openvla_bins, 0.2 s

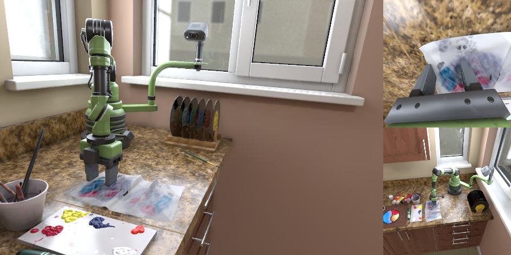R -242 134 666, -8 96 26, 94 16 -29, 49. Camera 332, 6 -96 -26

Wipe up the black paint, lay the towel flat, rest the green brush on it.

121 127 129 128 130 128 179
